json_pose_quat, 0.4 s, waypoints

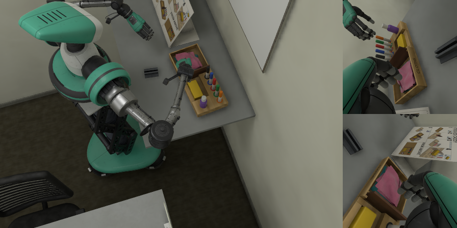R 391 -251 211, 26 -11 -96, 30 95 -3, 70, tips 15 4 124, 21 89 125, 4 89 125, -13 90 122, -28 91 108. L 391 106 182, 43 -16 -89, 14 98 -10, 70, tips 15 -4 124, 21 -89 125, 4 -89 125, -13 -90 122, -27 -92 108. Base. Camera -179 -951 1761, 22 34 -92, 78 -62 -4
{"right": {"position": [0.391, -0.251, 0.211], "rotation": [0.137, 0.150, 0.978, -0.038], "gripper": 0.070, "thumb": [0.015, 0.004, 0.124], "index": [0.021, 0.089, 0.125], "middle": [0.004, 0.089, 0.125], "ring": [-0.013, 0.090, 0.122], "little": [-0.028, 0.091, 0.108]}, "left": {"position": [0.391, 0.106, 0.182], "rotation": [0.226, 0.059, 0.970, -0.066], "gripper": 0.070, "thumb": [0.015, -0.004, 0.124], "index": [0.021, -0.089, 0.125], "middle": [0.004, -0.089, 0.125], "ring": [-0.013, -0.090, 0.122], "little": [-0.027, -0.092, 0.108]}, "base": [0.000, 0.000, 0.000]}

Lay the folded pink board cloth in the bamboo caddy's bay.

{"right": {"position": [0.320, -0.322, 0.223], "rotation": [0.132, 0.151, 0.979, -0.038]}, "left": {"position": [0.392, 0.106, 0.181], "rotation": [0.223, 0.064, 0.971, -0.063], "thumb": [0.015, -0.005, 0.124], "middle": [0.004, -0.090, 0.125]}}
